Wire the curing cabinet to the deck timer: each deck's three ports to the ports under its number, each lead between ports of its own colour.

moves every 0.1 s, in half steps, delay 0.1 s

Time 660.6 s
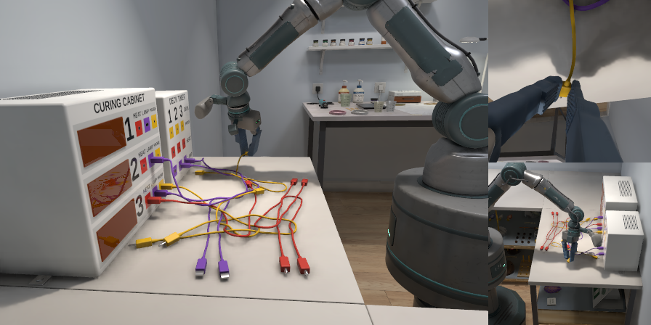C518 R500566489510592537414489550013e572455448

R491450449504456501500
R487456440504448501500
R480462435504444501500
R476464434504444501500
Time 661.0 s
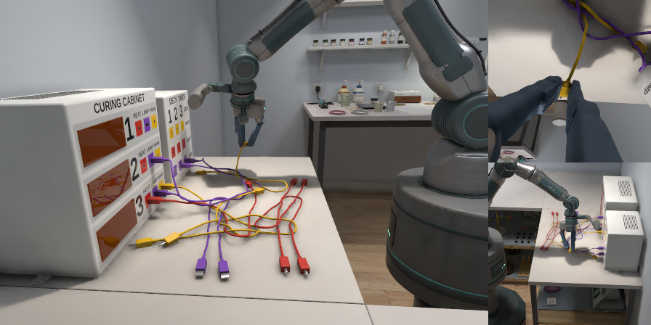C518 R497556477495591542402488515013e581448441

R472466434504444501500
R472468434504444501500
R474470434504442503500
R476470434504442503500
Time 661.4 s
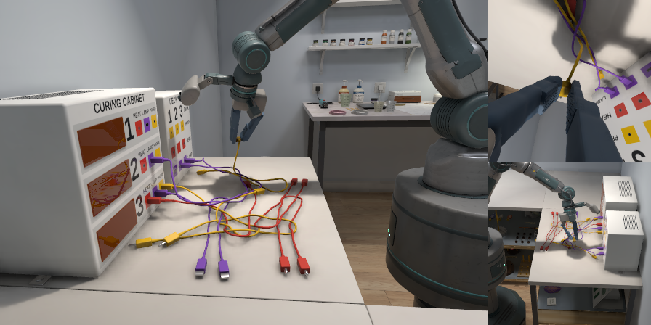C518 R490550463477589539405488472013e587444436

R476470434502444502500
R474470432501444504500
R472472432501442504500
R472470432503442505500
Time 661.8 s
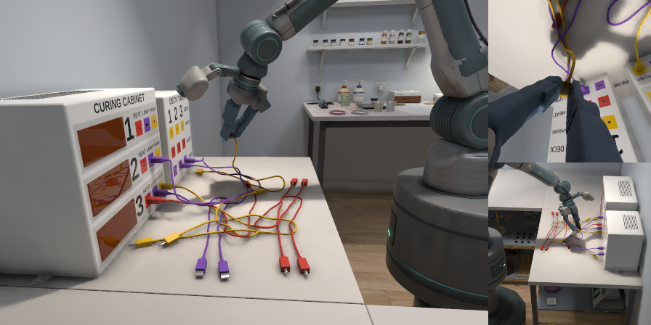C518 R484544448460587528425487435013e593441433

R472472432501444504500
R470472431501444504500
R470472433501444504500
R468472435501444506500
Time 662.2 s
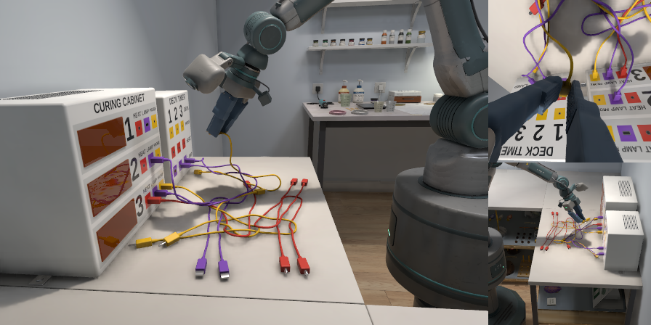C518 R477539433450586511459487410013e595441432

R465476440499450506500
R461480450499458504500
R451488468500470502500
R444500485500482502500
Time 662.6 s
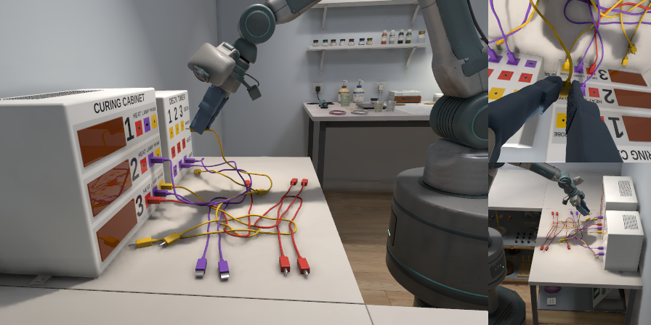C518 R468535422446584495489487402013e590443432

R443518497500492502500
R453534503
R469548504
R483554503
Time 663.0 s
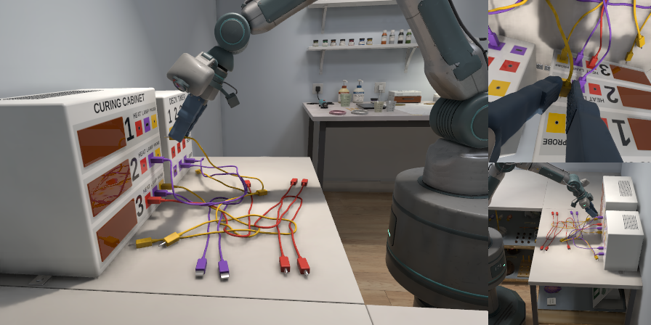C518 R458543422447584493492487401013e579449432

R493546503
R500532502
R504514501
R504502501
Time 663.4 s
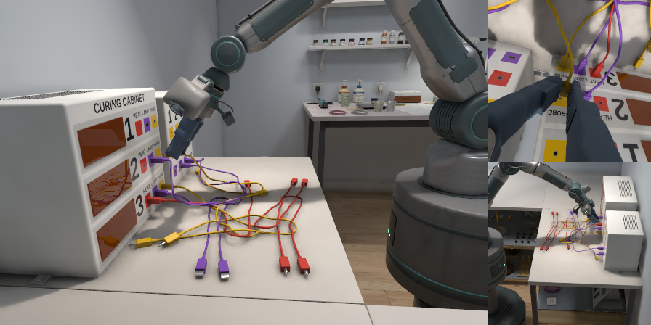C518 R456551422446584493492487401013e576451431

hold
hold
hold
hold
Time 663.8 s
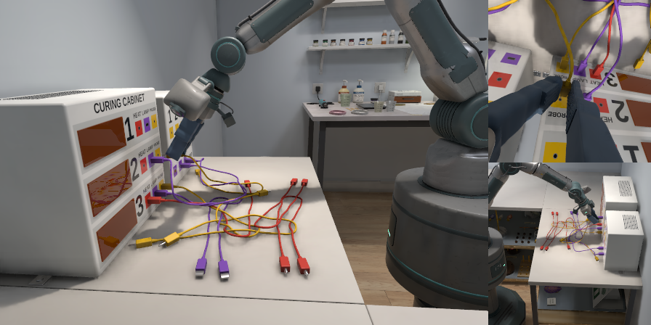C518 R456551422446584493492487401013e576451431

hold
R496496501
R491496502
R489498502
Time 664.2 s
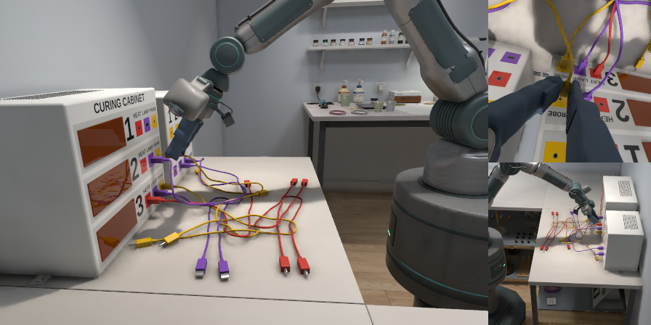C518 R455551422446584493492487401013e575452431

R492496500
R492496500
R491496502
R493496503
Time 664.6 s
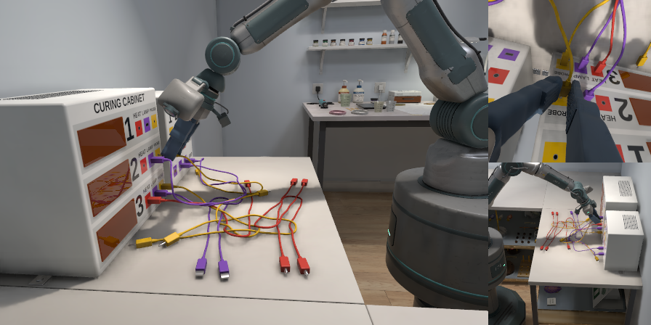C518 R453551422446584493492487401013e573453431

hold
hold
R493496503
R489496504
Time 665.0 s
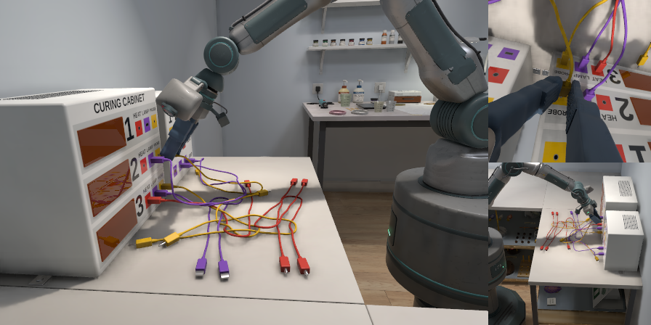C518 R453551422446584493492487401013e573454431

R489496504
R485496503500500502500
R483496505
R479496504
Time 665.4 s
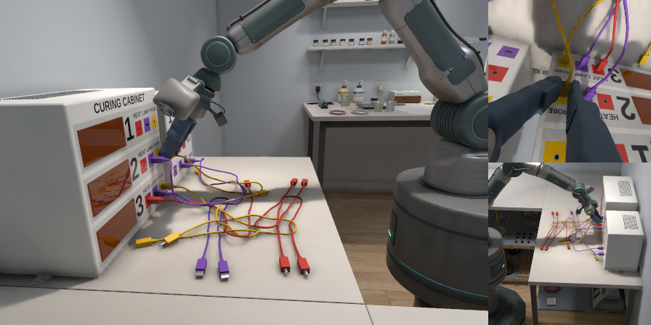C518 R452550423447585492492486401013e571455432

R479496504
R479496504
hold
hold
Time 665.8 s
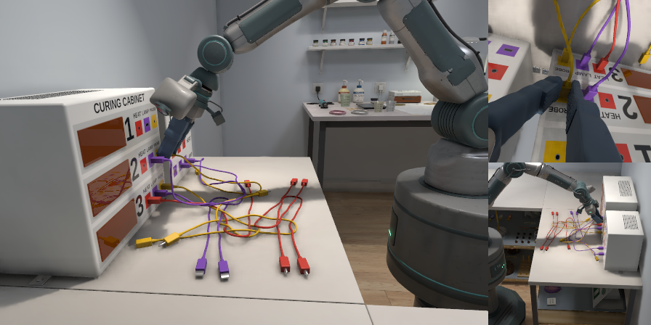C518 R451550423448585492492487401013e570456432

hold
R477498504
R473498503
hold
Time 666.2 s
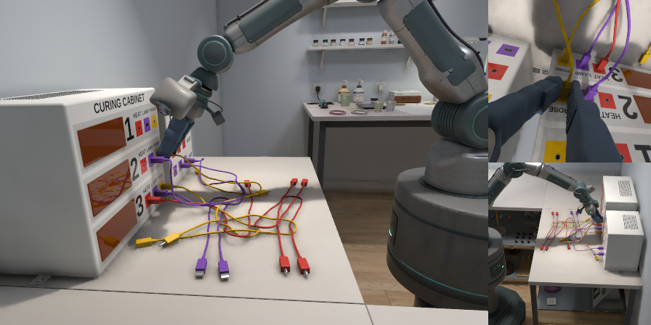C518 R451550423448585493492487401013e570456432

hold
hold
R475498503
R483496503
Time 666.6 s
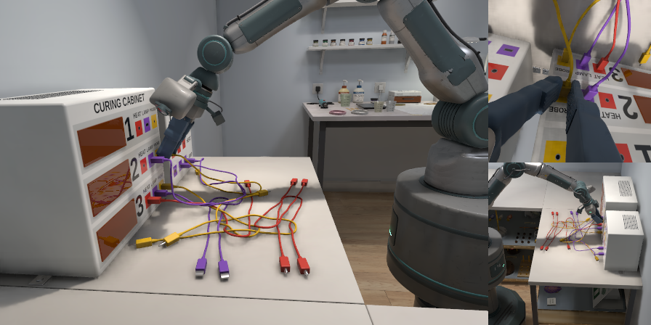C518 R451550423448585493492487401013e570456432

R491496502
R498496502
R500496500499500504510
R500496500499500504508
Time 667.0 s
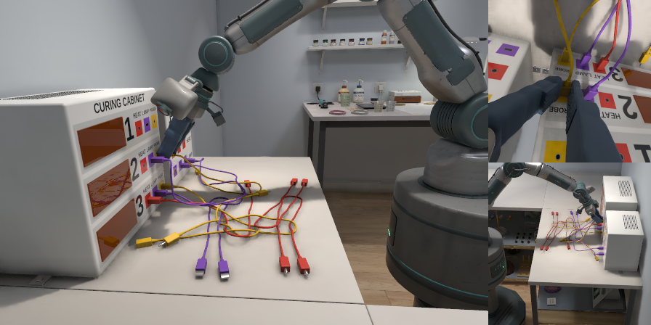C518 R451550423447584492493486401013e571455432

R500494498
R504494499
R506490499
R512484500
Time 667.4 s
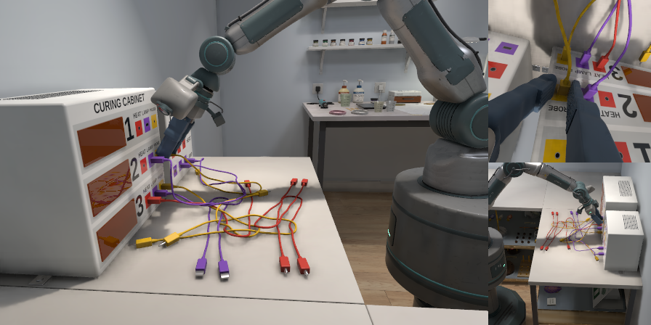C518 R451550422446584492493486401021e572454432

R518476501
R523468506500502498500
R528466513498506498500
R534474527493514495500
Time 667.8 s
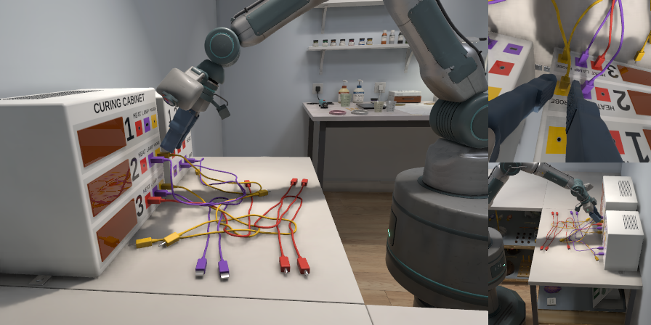C518 R455544424446584493491486401021e577451432

R539490540486522489495
R542514555480532486500
R549536564474542485500
R552550569470546486500
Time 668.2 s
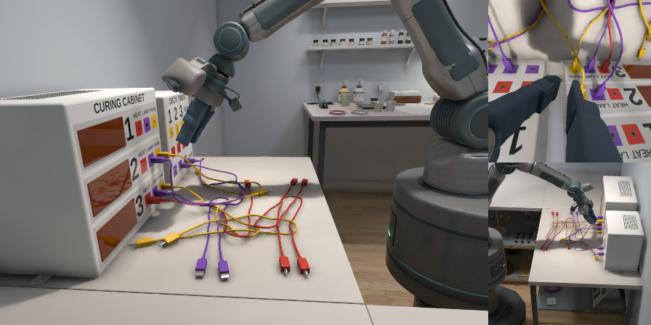C518 R464547434453588492467474409016e580448437

R550558569468544488500
R544564566469542492500
R538564558471538494500
R526558544476530497500
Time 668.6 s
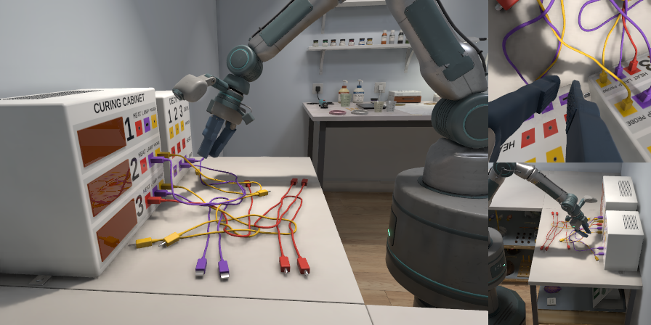C518 R473561448455588485440458432016e579449444

R512552531484522499500
R501540515492512500500
R495530503
R496514499
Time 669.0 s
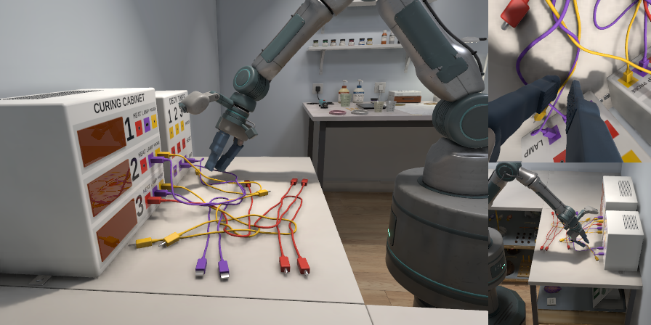C518 R473570452453587483433453443016e575453448

hold
hold
hold
R496506499495514503495
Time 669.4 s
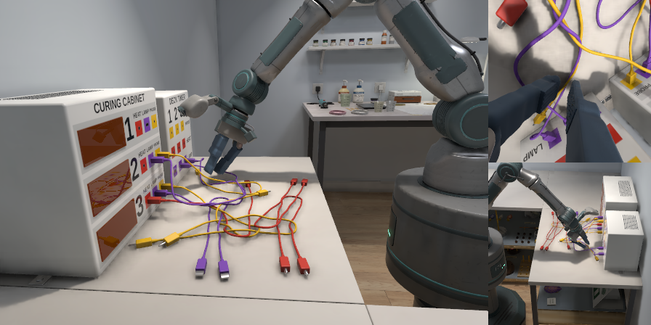C518 R473571452453587483433453443016e575453448

R488514498492526509500
R488516500492530509500
R494514501495526507500
R494514501497516506500
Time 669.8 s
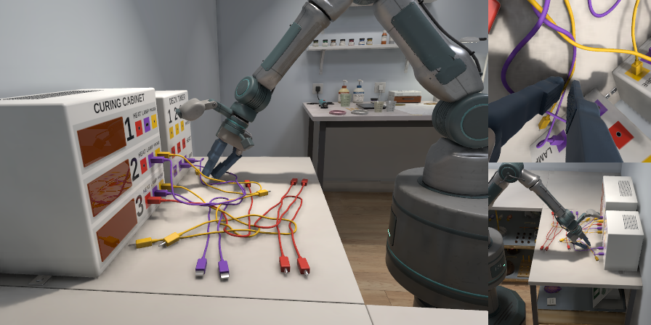C518 R471575451446583488426446459011e573454446

R492514498
R492512498
R494510499500500500500
R496506499
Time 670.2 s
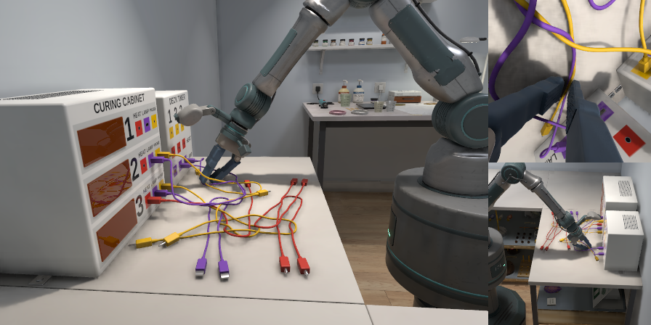C518 R469578451445583489426445461011e570456446

R498504500
hold
R498502500
R498502500500500500490
